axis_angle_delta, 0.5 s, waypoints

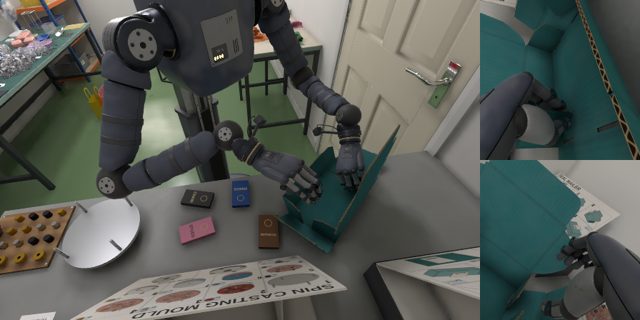R 483 -120 170, 51 11 -85, 83 18 52, 63, tips 15 8 124, 21 86 125, 4 86 126, -13 86 122, -28 89 109. L 535 97 19, 47 0 -88, -25 96 -13, 0, tips 17 -39 123, 21 -52 125, 6 -49 125, -12 -48 120, -27 -50 108. Base. Camera 643 -435 634, -54 45 -71, 70 71 -9

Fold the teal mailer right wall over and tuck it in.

right position: -3.4 -9.8 -3.5; rotation: -0.22 0.98 0.00 11.6; gripper: 6.3; thumb: 0.0 0.1 0.0; index: 0.0 0.0 0.1; ring: 0.0 0.0 0.0; little: 0.0 0.0 0.0
left position: -0.1 0.1 -0.9; rotation: 0.46 0.88 -0.16 0.9; thumb: 0.4 -3.2 -1.7; index: -0.2 2.0 -1.0; middle: -0.1 1.3 -0.8; ring: 0.0 0.0 0.0; little: 0.0 0.0 0.0
base: 0.0 0.0 0.0
